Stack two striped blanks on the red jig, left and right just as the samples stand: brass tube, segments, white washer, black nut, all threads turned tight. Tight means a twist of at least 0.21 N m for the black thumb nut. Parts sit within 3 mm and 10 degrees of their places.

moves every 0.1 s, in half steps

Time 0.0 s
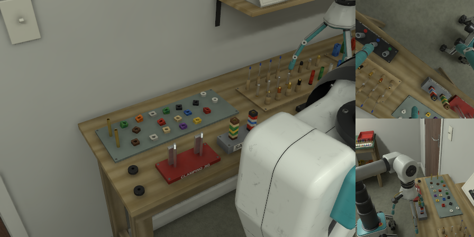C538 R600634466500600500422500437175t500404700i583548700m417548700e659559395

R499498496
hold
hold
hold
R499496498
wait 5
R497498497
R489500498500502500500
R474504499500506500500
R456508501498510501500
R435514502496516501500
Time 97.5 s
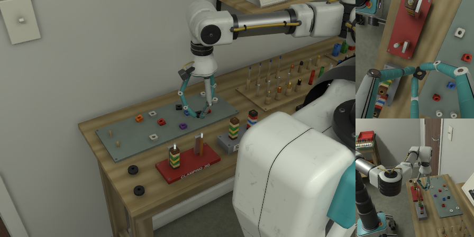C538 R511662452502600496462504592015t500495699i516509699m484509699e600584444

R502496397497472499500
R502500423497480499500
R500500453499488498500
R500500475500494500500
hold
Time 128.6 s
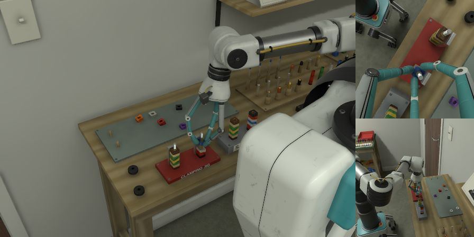C538 R512674437484598485446504584017t500492699i517509700m484509700e614589438

R499530498
R499520496
hold
hold
hold
hold
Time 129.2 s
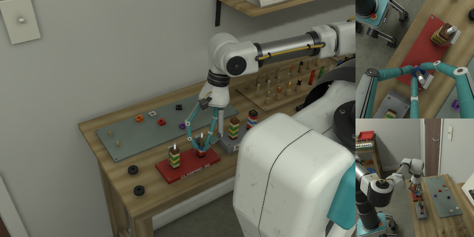C538 R512678437484598485446504584017t500492699i517509700m484509700e613590438

Rt500501500i498499499m502500499
R501498496t500499500i500500501m501500500
Ri501501500m499500500
R502496495t500498500i501501500m498501500
R502494495t500497500i502501499m498501500
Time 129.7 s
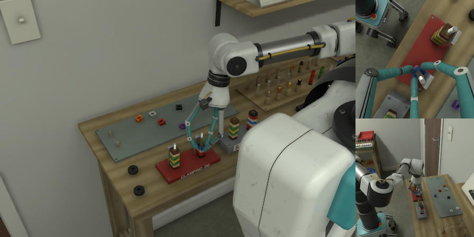C538 R512678437484598485446504584020t500491699i518510700m483509700e613590438

R501488496t500496500i503501500m498502500
R501470496t500487500i507504500m494504500
R499448498t500488500i505503500m495503500
R499420498i502502500m498501500
R496404501i498499500m502499500
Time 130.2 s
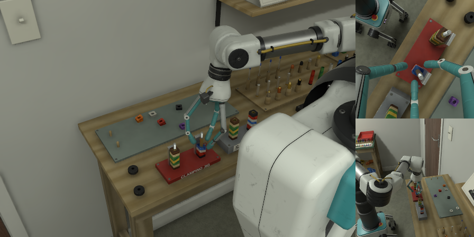C538 R512671437484598485446504584039t500477700i524514700m477513700e614588438

R476416528503500497500i497498500e476472515
R450444558506502494500e444486526
R428478585507502491500e410504534
R418504597507502489500i499500500e398512534
R415522602509502490500
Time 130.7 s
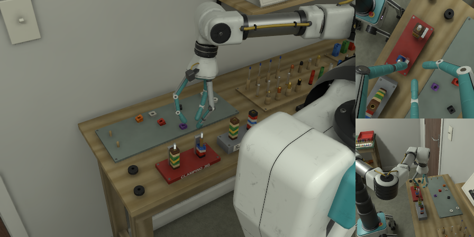C538 R503661449487598488447503584035t500476700i521512700m479512700e603586443

R417532602509502490500
R417536602511502490500
R415538602511502490500
R415538602512504492500
R416540600512504492500e371510501
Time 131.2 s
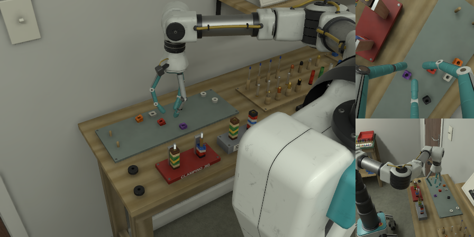C538 R487669470494600493448503585035t500476700i521512700m479512700e578590446

R421538596512504492500
R428534589510502492500
R439526575511502494500
R454520557
R472512533508500497500
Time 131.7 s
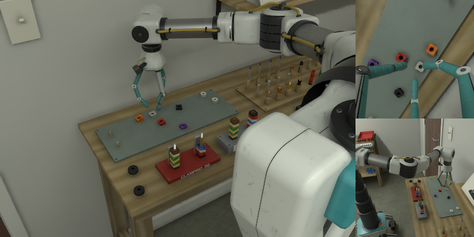C538 R473676488500600499450501586035t500476700i521512700m479512700e554591444

R486504515504500499500
hold
hold
hold
hold
R504512492497500499500
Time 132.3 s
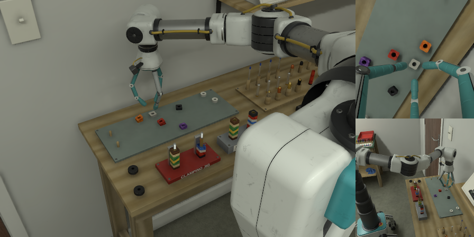C538 R472677490500600500450500586035t500476700i521512700m479512700e551592443

R505528490494500496500
R506540487492500494500
R504544488
R503538490
R502530493
